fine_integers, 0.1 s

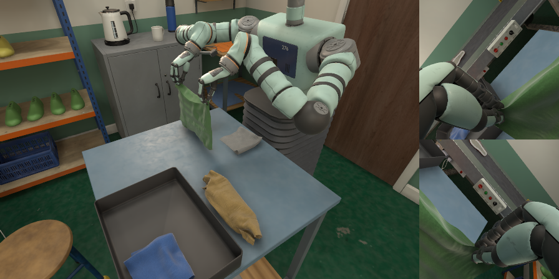R 516 -111 212, 20 2 -98, 98 9 20, 0, tips 13 31 106, 17 43 106, 5 43 106. L 515 83 219, 20 -2 -98, -98 7 -20, 0, tips 11 -32 105, 18 -42 105, 4 -41 105. Base. Camera 858 672 576, -41 -68 -60, -85 52 -1
51557,-11129,21229,20248,22113,2184,0,1317,3129,10609,1729,4290,10557,498,4301,10624,51453,8300,21933,-20419,21997,-2240,0,1148,-3211,10476,1788,-4176,10540,426,-4066,10522,0,0,0

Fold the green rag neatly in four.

50662,-11496,23723,20095,21964,2433,0,1593,6484,9003,1593,2506,9670,414,3154,9980,50578,7928,24565,-20275,21850,-2488,0,1580,-6056,9097,1543,-2196,9549,428,-3232,10039,-7,0,0
